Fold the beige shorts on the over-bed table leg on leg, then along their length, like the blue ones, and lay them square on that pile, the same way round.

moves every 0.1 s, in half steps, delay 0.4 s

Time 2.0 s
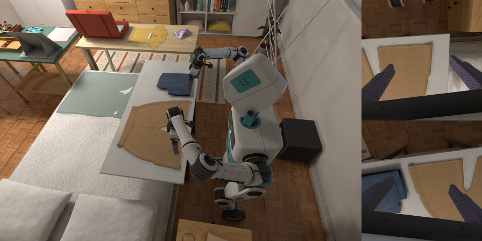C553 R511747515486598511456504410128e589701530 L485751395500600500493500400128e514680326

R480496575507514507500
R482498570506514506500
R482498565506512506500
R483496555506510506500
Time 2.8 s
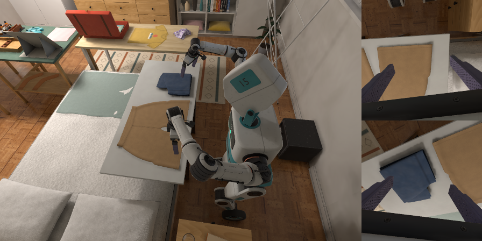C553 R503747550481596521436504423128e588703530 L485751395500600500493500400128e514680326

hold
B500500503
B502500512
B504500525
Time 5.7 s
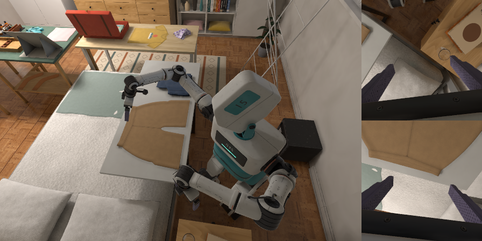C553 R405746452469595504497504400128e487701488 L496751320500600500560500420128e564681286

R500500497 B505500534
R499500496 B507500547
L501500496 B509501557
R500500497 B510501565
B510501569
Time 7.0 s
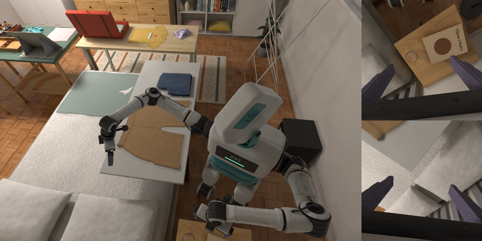C553 R389747373470595493536504407128e451700438 L525751286500600500586500449128e600681281

B500500502
L500500500 B501500504
L500500500 B501500506
B501500507
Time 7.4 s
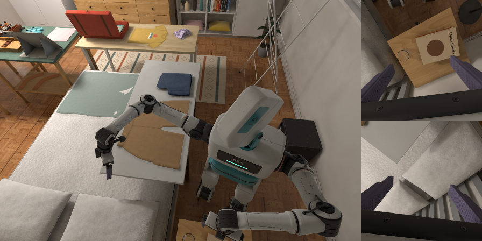C553 R390746358471595491542504410128e447701428 L531751281500600500589500455128e606681282

B501500509
B502500510
B502500511
B502500512
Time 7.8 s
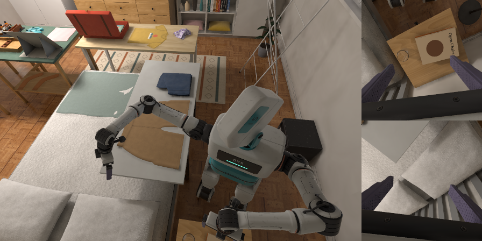C553 R390746357471595490544504410128e446702426 L532751281500600500590500456128e607681282

B502500513
B502500514
B502500515
B502500515
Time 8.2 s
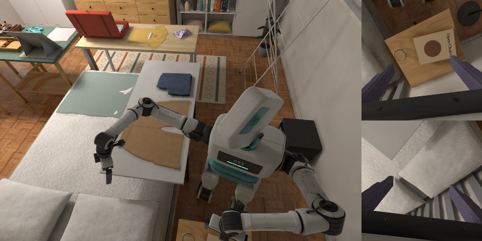C553 R391746351471595489546504411128e445701422 L535751279500600500591500459128e610681282

B502500516
B503500517
B503500517
B503500517
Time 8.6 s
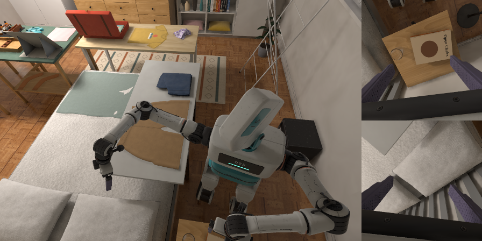C553 R392746342472595488550504413128e443701415 L539751276500600500593500463128e614681283

B502500517
B502500517
B503500517
B503500517
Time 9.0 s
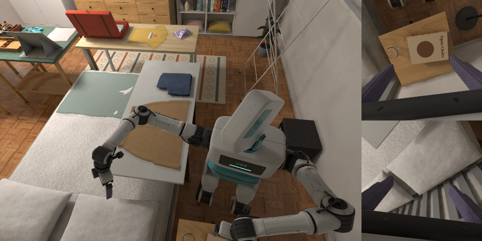C553 R394746331472595486554504416128e441701408 L544751274500600500595500468128e618681284

B502500516
B502500515
R500498500 B502500515
B502500514
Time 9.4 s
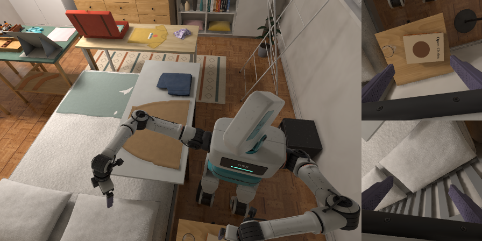C553 R396746321473595485559504419128e439701399 L549751271500600500596500473128e623681285

B502500513
B502500512
B502500511
B502500510
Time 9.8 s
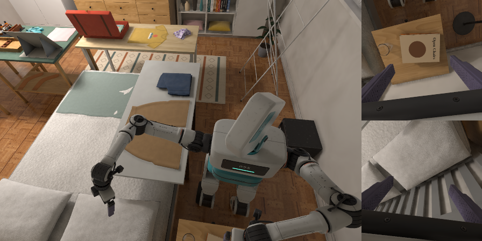C553 R399746311474595484563504422128e438701392 L554751269500600500597500477128e627681287

B501500509
B501500507
B501500506
B501500504
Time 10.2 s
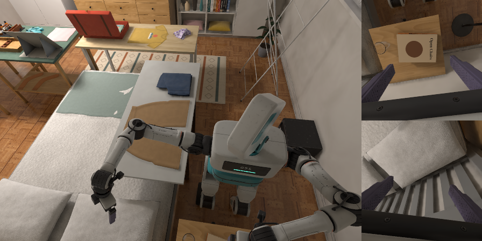C553 R401746304474595483566504425128e437701386 L558751268500600500598500481128e630681288

B500500503
hold
hold
hold
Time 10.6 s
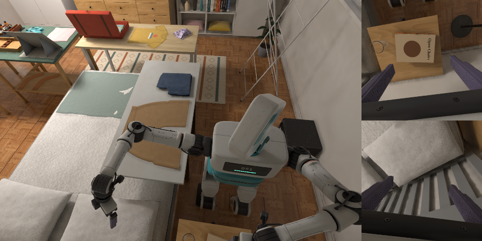C553 R403746299475595482567504426128e437701382 L561751267500600500599500483128e632681289

hold
hold
hold
hold
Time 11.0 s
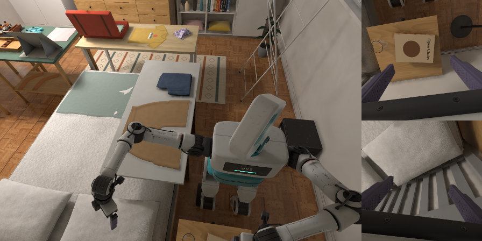C553 R403746298475595482568504426128e437701381 L561751267500600500599500484128e633681290

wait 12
B498500501
B489500504
B474500510
B460499516
B450499519
B446499521
R501500499 B448499520
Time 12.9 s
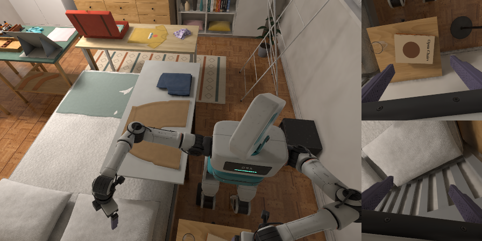C553 R404747299475595482568504427128e437701382 L562752269500600500599500485128e634681292

B455499518
R499502499 B467500513
B483500507
B494500502
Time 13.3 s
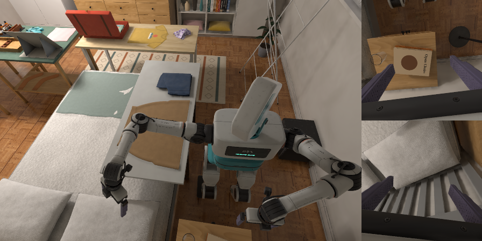C553 R412746312476595480573504431128e440701395 L572751292500600500600500491128e641681316

B492500500
B481500501
B469500502
B459500503
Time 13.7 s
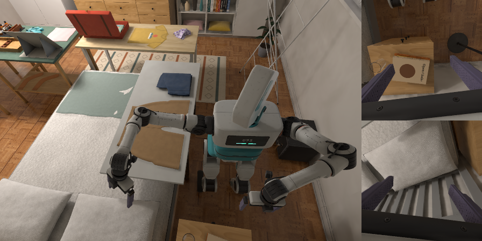C553 R417746319477595479575504434128e441701405 L577751304500600499600500494128e646681334

B451500503
B444500504
B439500504
B436499504
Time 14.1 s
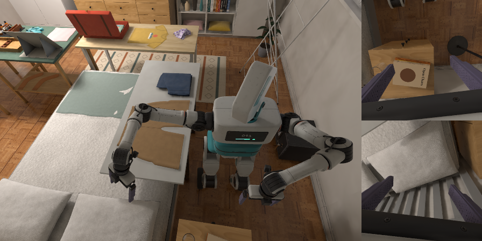C553 R417746328477595479575504434128e442701412 L578751314500600500600500495128e646681341

B435499504
B435500505
B437500504
B441500504
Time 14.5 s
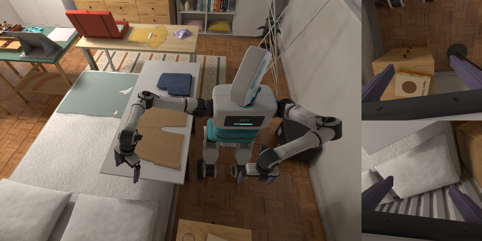C553 R420746352477595479576504435128e443701435 L580751339500600500600500496128e648681366

B447500504
B454500503
B462500502
B471500502
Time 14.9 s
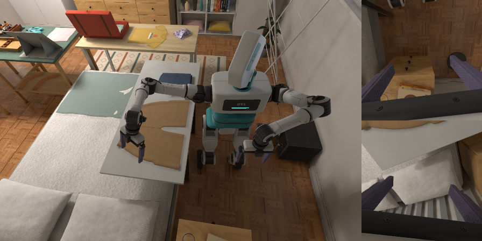C553 R422746379478595479577504436128e444701462 L583751368500600500600500497128e651681396

B481500502
B492500500
B499500496
B502500487
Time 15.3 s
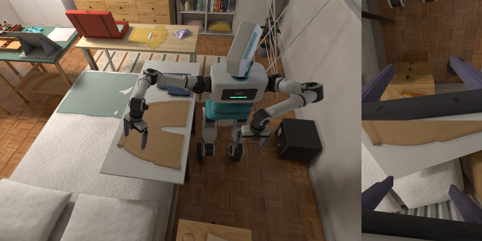C553 R424746397478595478577504437128e445701482 L584751388500600500600500498128e652681418

B502500476
R497498503 B503500465
R497500503 B503500455
R499502501 L497500500 B504499447
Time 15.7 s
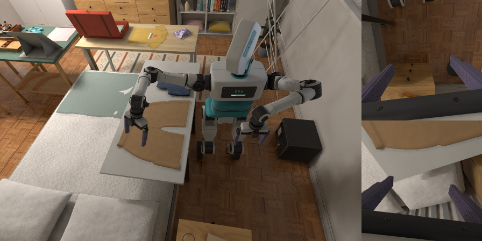C553 R423746401478595479577504436128e445701487 L584751390500600500600500497128e652681423

B505499440
R500500503 B506500433
R500500503 B506500428
L500500500 B506499425
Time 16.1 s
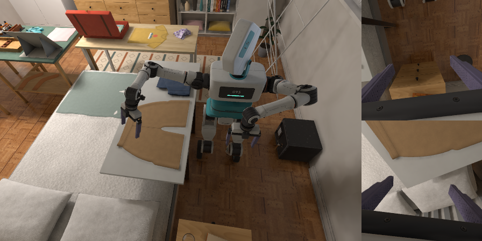C553 R412746419475595482569504427128e444701500 L570751389500600500599500485128e644681415

B506499424
B506500424
L500500500 B506500425
B506500428
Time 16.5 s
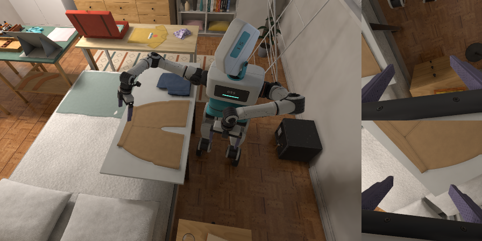C553 R398746454472595487552504415128e447702525 L546751392500600500594500465128e624681401

B506499432
B505499438
B505500446
B504500455
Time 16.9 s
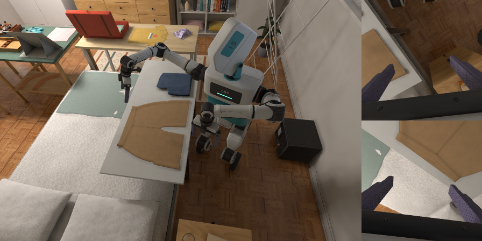C553 R392746495470595494531503405128e456702553 L521751400500600500583500444128e599681391

R500498497 B503500464
R500500497 L501500499 B502500474
B501500485
R500500497 L503500497
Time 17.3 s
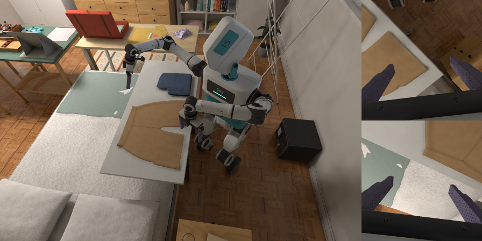C553 R394746528469595499513503401128e468702574 L503751410500600500571500430128e577681387

hold
hold
hold
hold
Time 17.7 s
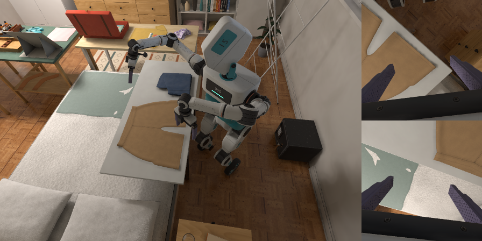C553 R396746539469595502506504400128e474702582 L498751415500600500566500425128e567681387

hold
R499502501500502500500
R499506504497506500500
R496512507493512498500
R494520508489520497500
R494526511486526497500e500524508
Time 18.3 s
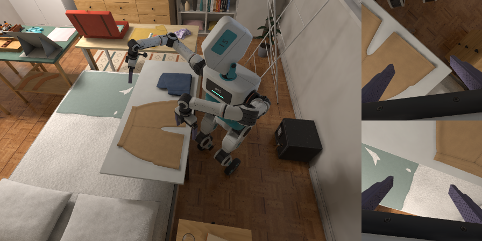C553 R396746539469595502506504400128e474701582 L498751414500600500566500425128e568681387

R493532513484530498500e501526510
R490540513483534497500e500530508
R490546510480540494500e498534507
R489554505476544493500
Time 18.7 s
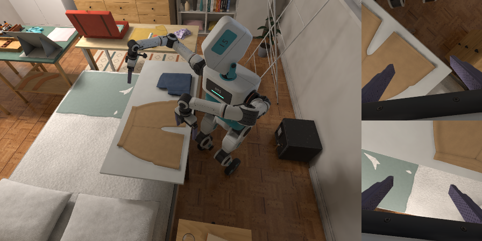C553 R395749540470596500496499400128e474704583 L498751414500600500566500425128e568681387

R489560500476548490500
R490566490476550490500
R490572481475554488500
R489574469475556485500e485564487 Le500500500
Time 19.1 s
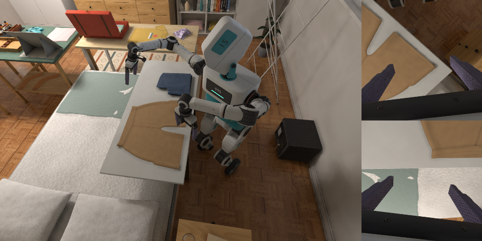C553 R393758543473596494470486406128e474711584 L498751414500600500566500425128e568681387

R489578457475556483500
R490576440475556483500e478560471
R493578432478556480500e478552466
R493570415478556480500e477550459
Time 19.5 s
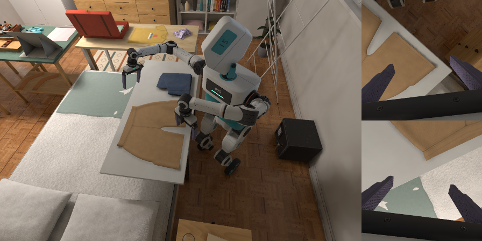C553 R391772541477596485435473429128e472720584 L498751414500600500566500425128e568681387

R495566402479554478500e474544450
R495558391482554478500e473536443
R496548381483552480500e470530437
R499536376486550483500e471524433
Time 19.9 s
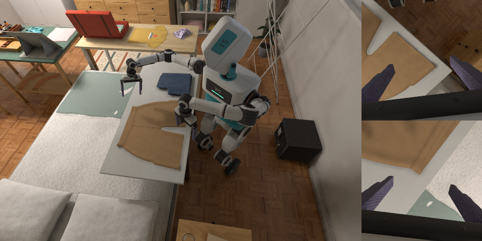C553 R389790529483596476408476469128e467734578 L498751415500600500566500425128e568681387

R502526373489548483500e472514427
R505518376493548484500e472502425
R503512383496546487500e476498423
R503508391497544491500e479496423
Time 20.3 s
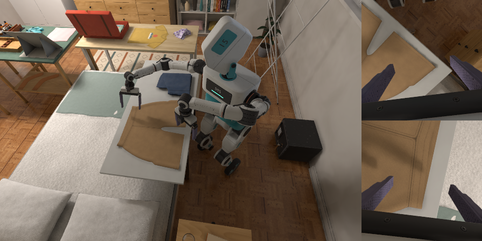C553 R388803505487594469401491512128e461743564 L498751414500600500566500425128e568681387

R503504402500544494500e483488428
R501500415503544497500e487482432
R500498428503544500500e490478438
R498498441504542504500e495478446
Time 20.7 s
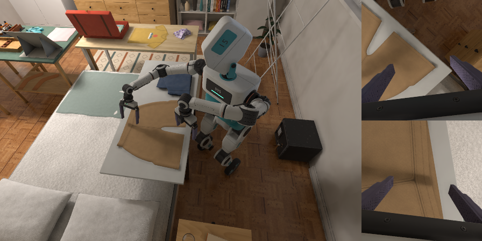C553 R388807477487594468412504547128e454745547 L498751414500600500566500425128e568680387

R494496450504540507500e498478449
R491492456501538510500e497474450
R487486463501536513500e499476453
R485482470500534514500e501480458
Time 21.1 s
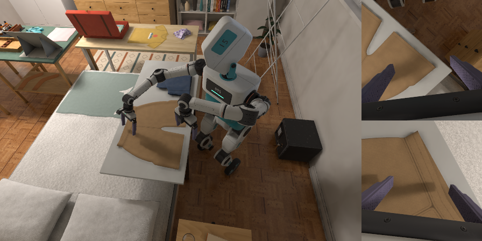C553 R389808458480595475433505574128e451741531 L498751414500600500566500425128e568681387

R485482473500530514500e504478460
R482478476498528516500e505476465
R482474478497524517500e503478469
R482474481495522515500e505480473
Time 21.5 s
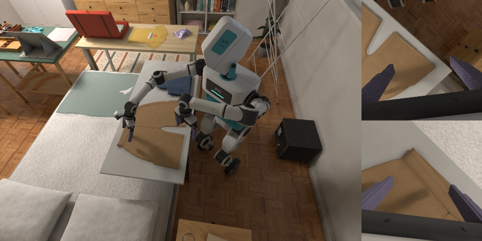C553 R387806448467593485457499590128e451736519 L498751414500600500566500425128e568681387

R483476486496518513500e505482479
R485478487496516513500e505486482
R489480488497512511500e505488485
R492484491497510508500e504486487
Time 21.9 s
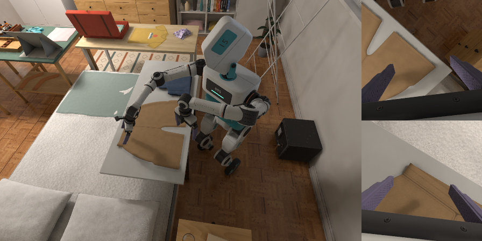C553 R383801442454589492478497598128e452731511 L498751414500600500566500425128e568680387

R493488493497506506500
R496492496499504504500
hold
hold
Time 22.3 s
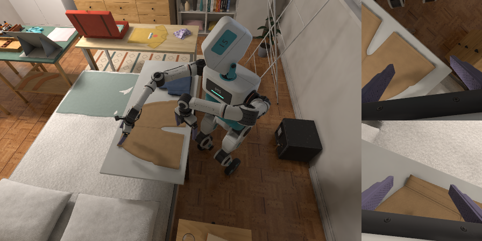C553 R380796439445584496491499600128e453728507 L498751414500600500566500425128e568681387

hold
R500502500500500500497 L497504497500490500497
R500504500500500500494 L493506493500480500494
R499504499 L492508491500476500500
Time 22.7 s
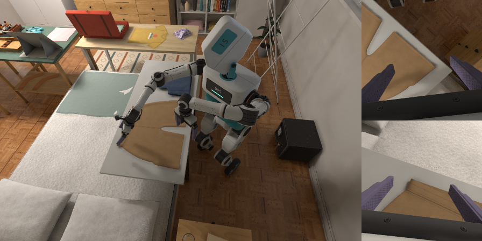C553 R379794438442582497495500600128e453726505 L498751414500600500566500425128e568680387

R499504499500498500497 L492510491500476500497
R501504499 L492512491500476500500
R501504499500500500496 L490512493500474500496
R499504499 L490514490500472500500
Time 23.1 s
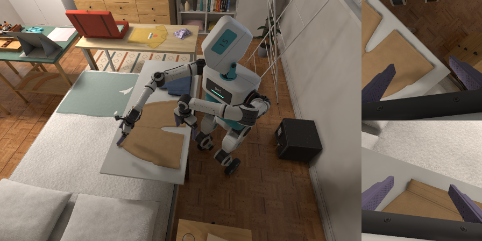C553 R379795438442582497495500600122e453726505 L497752414500600500572500430122e567680387

R499506499500500500496 L490514490500472500496
R501506499 L490516490500470500500
R501504499500500500496 L490516490500470500496
R500504500 L489518488499470501500e494500508
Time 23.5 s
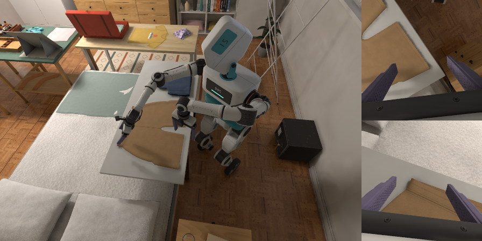C553 R379796438442582497494500600115e453727505 L495754412500600500584500446115e566681387

R499506499500500500496 L489520488499468501496e494500508
R499504499 L489520488500468500500e491504506
R501504499500500500496 L489522488500466500496
R500506500 L487524487500466500500
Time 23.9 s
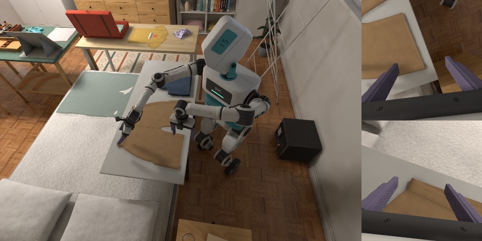C553 R379797438442582497494500600107e453727504 L493758410500600500594500466107e564682388

R500506500500500500495 L487524490500466500495
R499506499 L487526490500466500500
R500506497500500500496 L487526487499466501496
R500506497 L487528487499466501500
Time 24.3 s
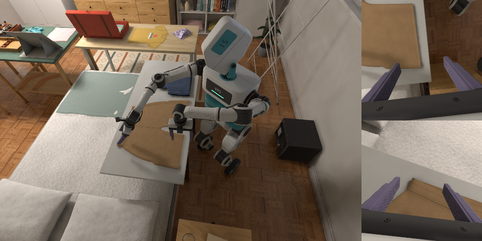C553 R379798437442582497494500600099e453728504 L491763407500600500600500491099e562683389

R500506497499500499495 L487528487500466500495
R499506499 L489528488500464500500
R500504500500500500496 L487528487500464503496
R501504499 L489530488501466501500e489508505
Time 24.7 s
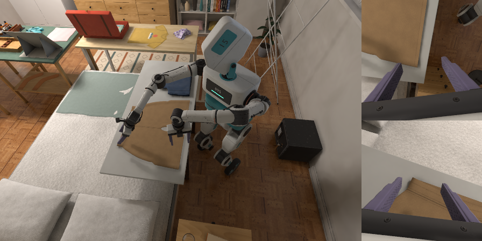C553 R378799437443582497494500600090e454729503 L488768404500600500598500518090e560685390

R500506497500500500496 L489530488500466500496
R499506499 L487532487499466501500
R500506500500500500496 L489534488500468500496
R501504499 L489534488500468500500e486528497
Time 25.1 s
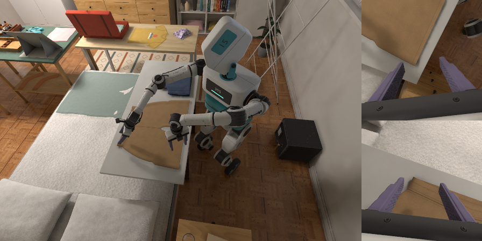C553 R378800437443582496494500600081e454730503 L485775402500600500590500544081e557688390

R500506497500500500496 L489536488500468500496e489532491
R499506499 L489536488499468501500e489528494
R500504500500500500496 L489536491499470501496e489528497
R500504500 L489536491500472500500e490530498
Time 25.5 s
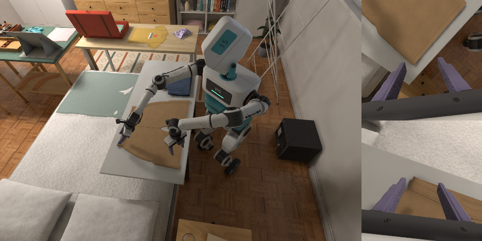C553 R378801436443582496494500600073e454730502 L482782399500600500575500566073e554691392

R499504499500500500497 L490534490500472500497e490530498
R500506497 L490536490499472501500e490528498
R501504499500500500497 L489536491499472501497e490532498
R500504500 L490534490500474500500e490530501
